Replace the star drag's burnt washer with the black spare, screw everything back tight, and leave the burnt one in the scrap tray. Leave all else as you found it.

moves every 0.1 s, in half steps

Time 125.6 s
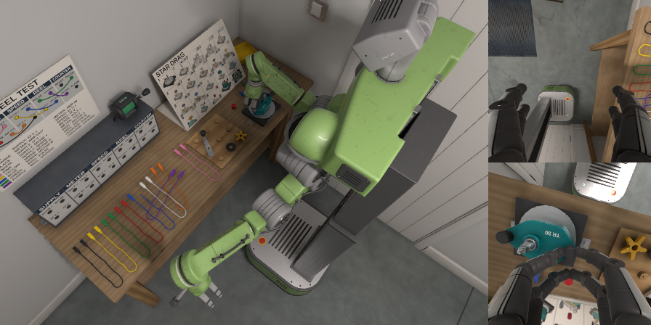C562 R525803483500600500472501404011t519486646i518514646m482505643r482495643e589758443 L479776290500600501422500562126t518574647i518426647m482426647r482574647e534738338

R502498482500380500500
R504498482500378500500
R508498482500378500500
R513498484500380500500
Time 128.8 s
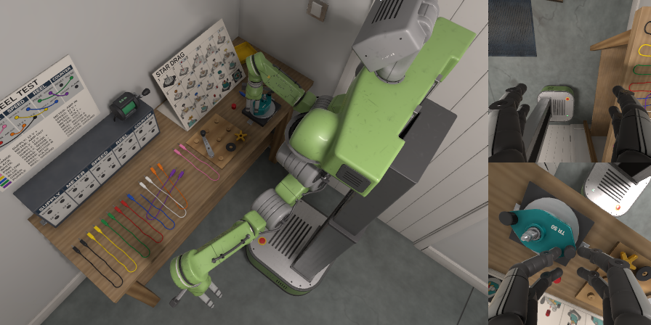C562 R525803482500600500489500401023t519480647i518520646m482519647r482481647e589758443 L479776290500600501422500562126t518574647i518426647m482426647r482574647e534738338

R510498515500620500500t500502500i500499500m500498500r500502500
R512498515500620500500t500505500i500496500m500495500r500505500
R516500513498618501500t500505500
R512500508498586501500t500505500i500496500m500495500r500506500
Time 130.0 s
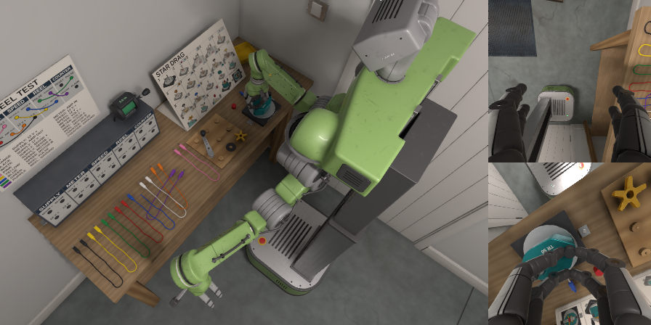C562 R528803486500600500409500460012t519487646i518514646m482505643r482495643e590760444 L479776290500600501422500562126t518574647i518426647m482426647r482574647e534738338

R496498495500452500500
R490498491500410500500
R491498486500386500500
R494498483500380500500
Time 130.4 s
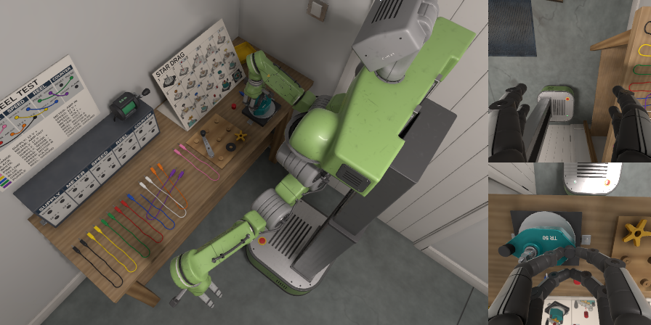C562 R526803484500600500451500413012t519487646i518514646m482505643r482495643e589759444 L479776290500600501422500562126t518574647i518426647m482426647r482574647e534738338

R497498482500380500500
R501498480500380500500
R506498481500380500500
R508498482500378500500
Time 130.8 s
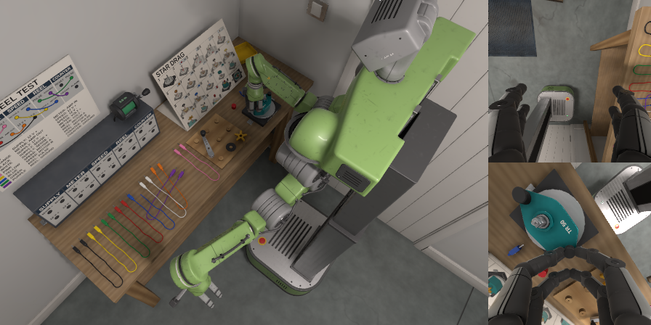C562 R525803480500600501536501407012t519486646i518514646m482505643r482495643e590757442 L479776290500600501422500562126t518574647i518426647m482426647r482574647e534738338

R513498484500378500500
R517498487500380500500
R518498491500380500500
R521498494500380500500
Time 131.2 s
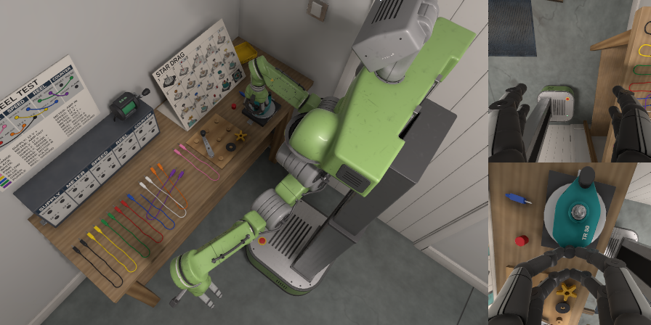C562 R528803477500600500595500469012t519487646i518514646m482505643r482495643e593755440 L479776290500600501422500562126t518574647i518426647m482426647r482574647e534738338

R521498499500380500500
R522498502500380500500
R522498507502380499500
R519498510502378499500
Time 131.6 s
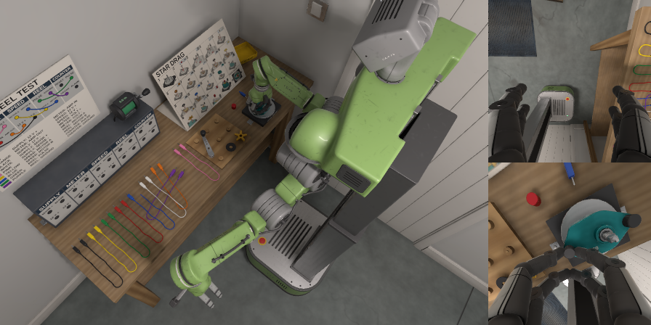C562 R532803478500600500585500553012t519486646i518514646m482505643r482495643e597753438 L479776290500600501422500562126t518574647i518426647m482426647r482574647e534738338

R516498513500378500500
R513498517500382500500t500515493i500480491m500486493r500513493
R509498514500414500500t500506497i500491497m500494497r500506497
R505498507502456499500t500499500i500501500m500501500r500499500
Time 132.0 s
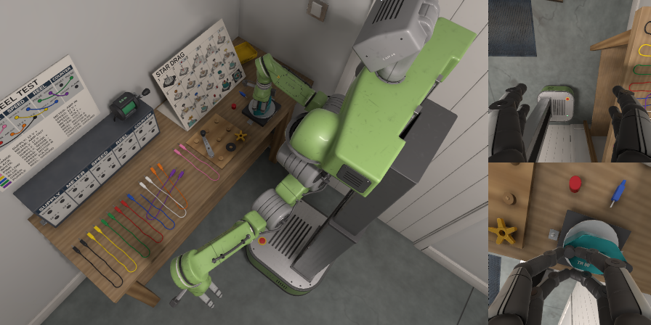C562 R534803480500600500529500596013t519485647i518514646m482506643r482494643e598750438 L479776290500600501422500562126t518574647i518426647m482426647r482574647e534738338

R503498503500490500500t500499500
R502500499500510500500t500499500i500502500m500502500r500499500
R500500494500548500500t500499500i500502500m500502500r500498500
R495500487500590500500t500497500i500504500m500504500r500496500
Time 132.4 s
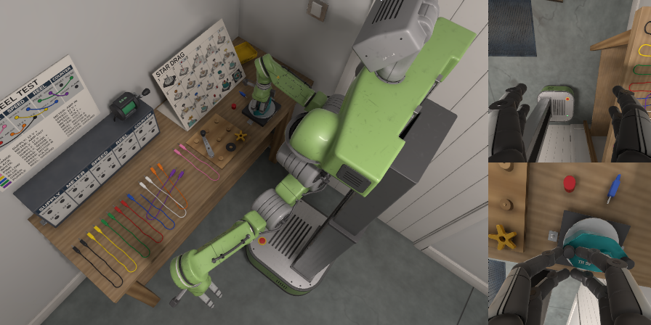C562 R533803479500600500548500587018t519483647i518517646m482508644r482492644e598750438 L479776290500600501422500562126t518574647i518426647m482426647r482574647e534738338

R491500486501614502500t500497499i500503500m500503500r500497500
R487498488501620502500i500501500m500504501r500496501
R486498492500622500500t500499500m500506502r500494502
R485500495500622500500m500507502r500493502
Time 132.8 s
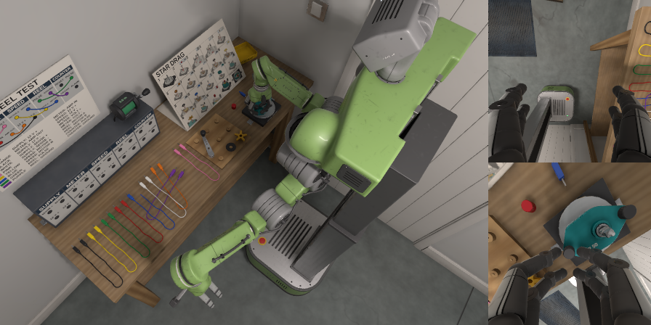C562 R530803477500600500598500519022t519480646i518519646m482514645r482487645e596753438 L479776290500600501422500562126t518574647i518426647m482426647r482574647e534738338

R485500499498620501500i500500501m500506502r500494502
R484500504498620501500m500504501r500495501
R486498507501620502500i500501500
R487498511500622500500
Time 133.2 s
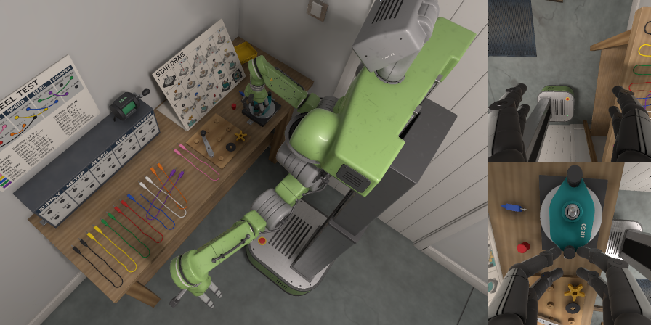C562 R527803478500600500577500437023t519480647i518519647m482518646r482481646e593756440 L479776290500600501422500562126t518574647i518426647m482426647r482574647e534738338

R490498514500622500500
R494498517500620500500
R498498518501620502500m500501500
R503498518501620502500
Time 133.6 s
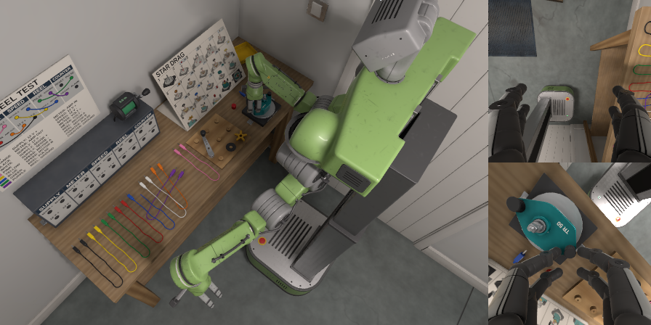C562 R525803482500600500500500400023t519480647i518520646m482519646r482481646e590757442 L479776290500600501422500562126t518574647i518426647m482426647r482574647e534738338

R506500517500620500500
R508500516498620501500t500502500i500499500m500499500r500501500
R512498515500620500500t500505500i500496500m500496500r500504500
R516500513500618500500t500505500
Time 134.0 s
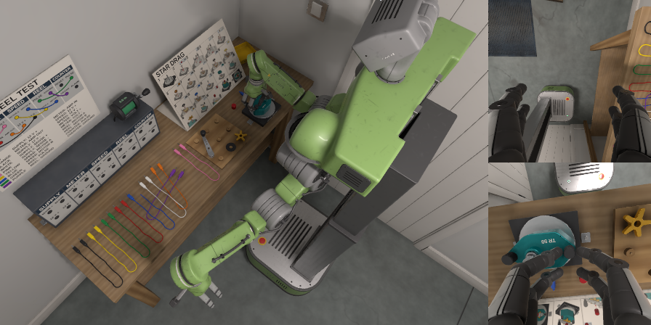C562 R526803485500600500431500428020t519482647i518519646m482518646r482482646e589759444 L479776290500600501422500562126t518574647i518426647m482426647r482574647e534738338

R514500508500586500500t500505500i500496500m500496500r500504500
R510500503500544500500t500501500i500496500m500496500r500504500
R504498500500512500500i500501500m500496500r500504500
R500498500500492500500t500503499i500498499m500499500r500501500
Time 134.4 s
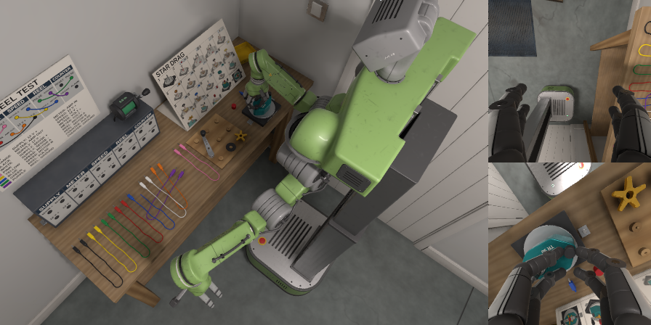C562 R528803486500600500408500460016t519484647i518517647m482513646r482487646e590760444 L479776290500600501422500562126t518574647i518426647m482426647r482574647e534738338

R494500496500452500500t500510496i500489495m500491496r500509496
R490500491500408500500t500516493i500479491m500483491r500517491
R491498486500384500500t500518491i500476489m500479489r500521489
R492498484500380500500m500485492r500515492
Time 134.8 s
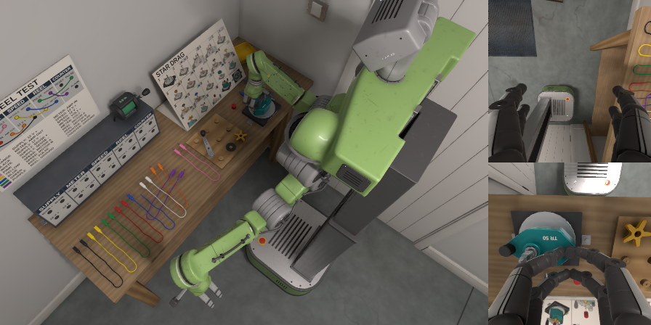C562 R526803484500600500452500412012t519487646i518515646m482505642r482495642e589759444 L479776290500600501422500562126t518574647i518426647m482426647r482574647e534738338

R496498482500380500500t500517492i500476489m500486493r500514493
R501498480500380500500
R506498481500378500500
R508498482500380500500
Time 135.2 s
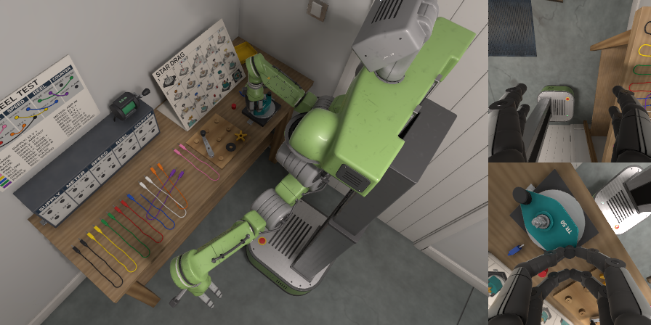C562 R525803480500600501537501407011t519487646i518514646m482505642r482495642e590757442 L479776290500600501422500562126t518574647i518426647m482426647r482574647e534738338

R513498484500380500500
R516498486500380500500
R517498489500380500500
R521498494500378500500
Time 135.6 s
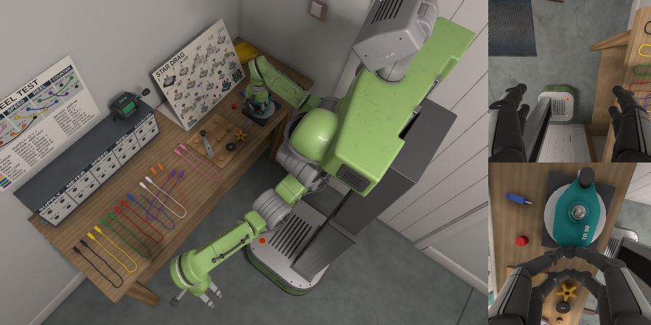C562 R528803477500600500595500469011t519487646i518514646m482505642r482495642e593755440 L479776290500600501422500562126t518574647i518426647m482426647r482574647e534738338

R523498498500378500500
R522498502500380500500
R519498506500380500500
R519498510502380499500
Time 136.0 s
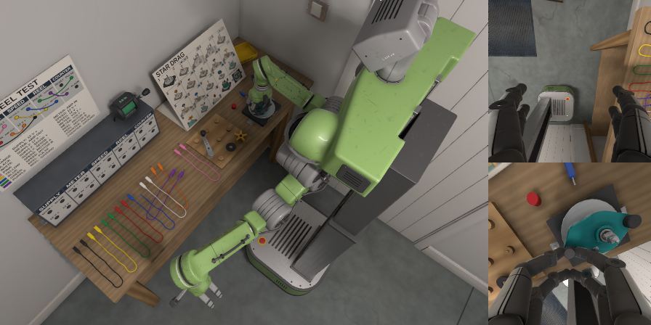C562 R531803477500600500590500544011t519487646i518514646m482505642r482495642e597753438 L479776290500600501422500562126t518574647i518426647m482426647r482574647e534738338

R518498513502380499500
R514498516502382499500t500515494i500480492m500488495r500512495
R509498514500414500500t500506498i500491497m500495498r500505498
R505498507500456500500t500500499i500501500m500501500r500499500
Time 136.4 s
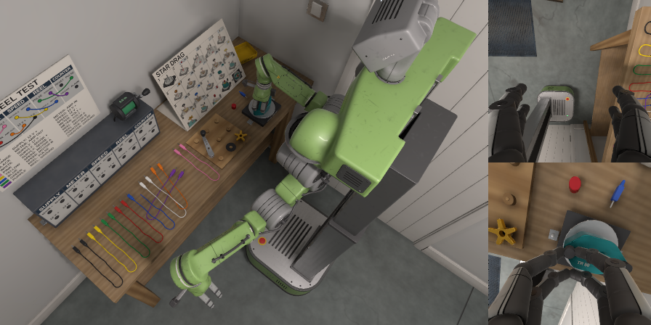C562 R534803480500600500529500596013t519486647i518515646m482506643r482494643e598750438 L479776290500600501422500562126t518574647i518426647m482426647r482574647e534738338

R503498503500484500500t500499500
Rt500499500i500502500m500502500r500499500
Rt500498500i500502500m500502500r500498500
Rt500498500i500503500m500503500r500497500
Rt500498499i500502500
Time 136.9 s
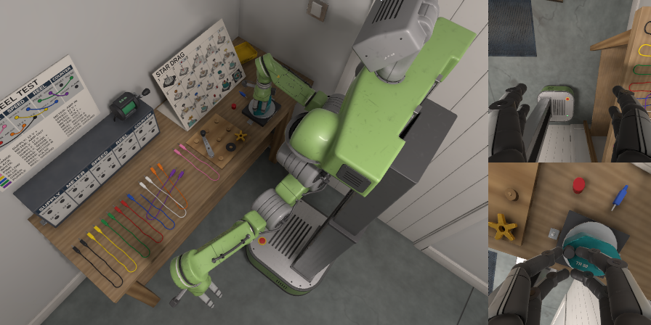C562 R534803480500600500526500597018t519483647i518517646m482508643r482492643e598750438 L479776290500600501422500562126t518574647i518426647m482426647r482574647e534738338

Ri500501500m500504501r500496501
R504500499500504500500m500506502r500494502
R501500497500514500500t500499500m500507502r500493502
R500500494500548500500i500501500m500506502r500493502
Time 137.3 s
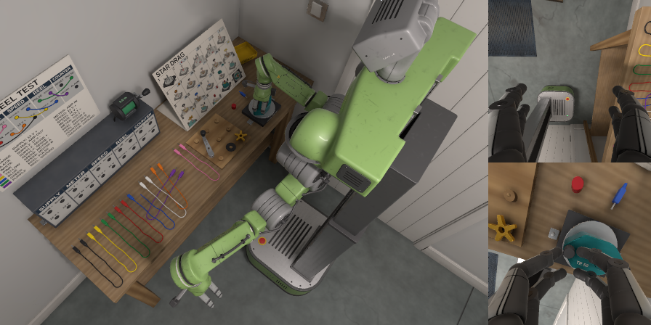C562 R534803480500600500528500596021t519482646i518519646m482513644r482487644e598750438 L479776290500600501422500562126t518574647i518426647m482426647r482574647e534738338

R496498489500590500500m500505502r500495502
R491500486500614500500
R487500488501620502500
R486500492501620502500
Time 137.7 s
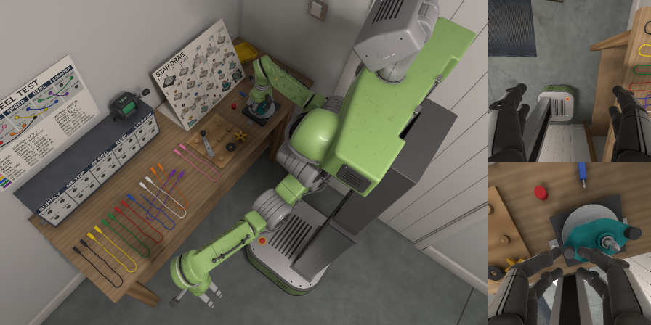C562 R532803478500600501587500550022t519481646i518519646m482519646r482481647e597753438 L479776290500600501422500562126t518574647i518426647m482426647r482574647e534738338

R485498495498622501500
R483498500498622501500
R484498504500620500500
R486498507500620500500
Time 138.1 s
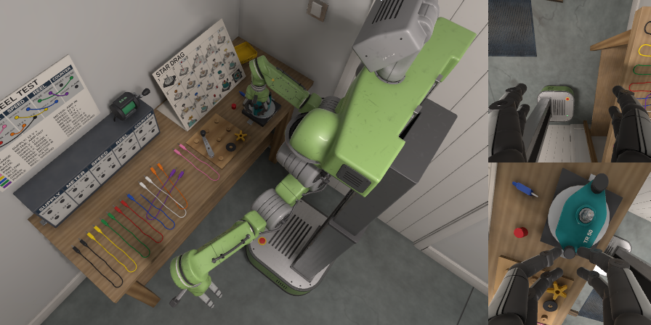C562 R528803477500600500597500476022t519481646i518519646m482519646r482481647e593755440 L479776290500600501422500562126t518574647i518426647m482426647r482574647e534738338

R489500510500622500500
R490500514501620502500
R493498515501620502500
R498498518500620500500
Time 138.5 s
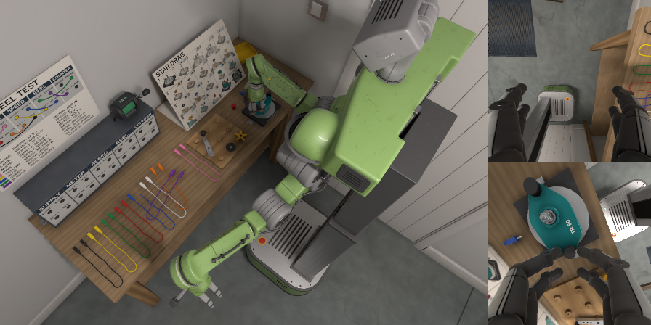C562 R525803480500600500533500406022t519481646i518519646m482519646r482481647e590757442 L479776290500600501422500562126t518574647i518426647m482426647r482574647e534738338

R503498518500620500500
R504500518500622500500
R508500516500622500500t499501500i500499500m500499500r500502500
R513498517501620502500t499504500i500496500m500495500r500505500
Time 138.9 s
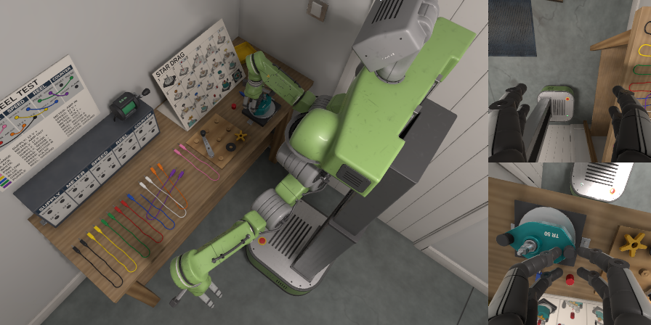C562 R526803484500600500448500415022t519481646i518519646m482519646r482481647e589759444 L479776290500600501422500562126t518574647i518426647m482426647r482574647e534738338

R516498513501618502500
R514498508498586501500t500504500i500496500m500495500r500505500
R510500503498544501500t500501500i500496500m500495500r500505500
R504500500500510500500i500498500m500499500r500502500
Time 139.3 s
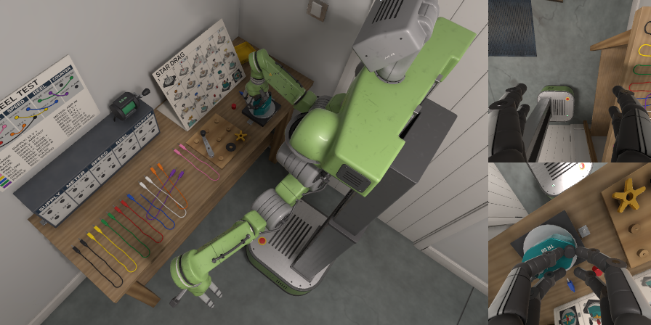C562 R528803486500600500408500461015t518485646i518516647m482513646r482487647e590760444 L479776290500600501422500562126t518574647i518426647m482426647r482574647e534738338

R500500500502490499500t500507498i500489496m500490496r500510496
R496500495500452500500t500513494i500480491m500482491r500518491
R491500493500410500500t500517492i500476488m500479488r500521488
R491498488500386500500t500516493m500484492r500516492
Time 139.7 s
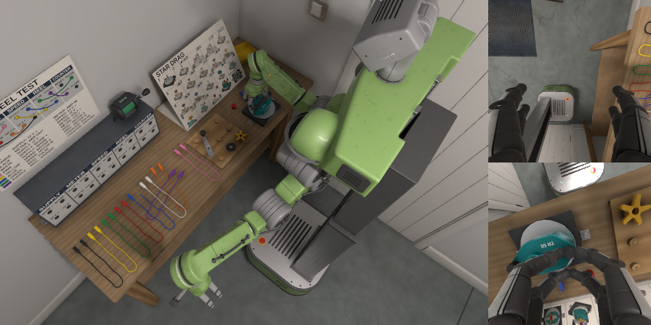C562 R526803485500600500426500433012t518486646i518514646m482506643r482495643e589759444 L479776290500600501422500562126t518574647i518426647m482426647r482574647e534738338

R492498484500380500500t500516493i500476489m500484492r500516492
R496498482500380500500
R502498482500378500500
R504498482500378500500
